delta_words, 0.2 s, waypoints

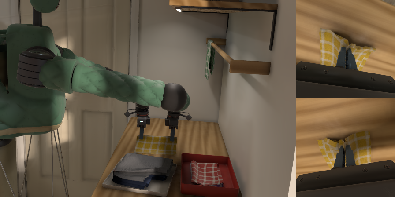R 163 665 1834, 0 100 0, -3 0 -100, 5. L -7 664 1838, 0 100 0, 3 0 100, 4. Base. Camera 1529, 1 23 97, 100 -5 0

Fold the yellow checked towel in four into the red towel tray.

R right 2 up 19 near 1 cw 1 open 1 L up 20 cw 1 open 3 B500500500
